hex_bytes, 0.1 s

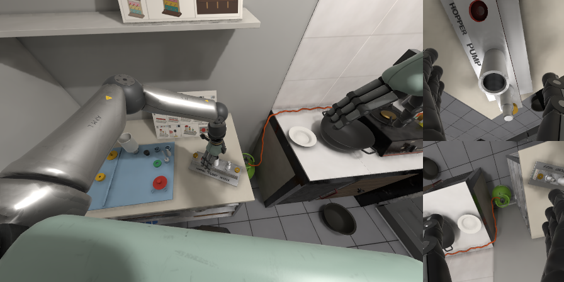R 376 242 244, 0 100 0, -99 0 10, 126, tips 0 -75 145, 23 74 147, 0 74 147, -23 74 147. L 21 653 377, 0 100 -1, 69 1 72, 126, tips 0 74 146, 23 -74 146, 0 -73 147, -23 -74 146. Base. Camera 1602, 0 80 60, 100 0 0

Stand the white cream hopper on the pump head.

8008008008008008000008008008008008008008008008008008008008637C37F28008008000E68007D97FA800834800800829803800827800800800800
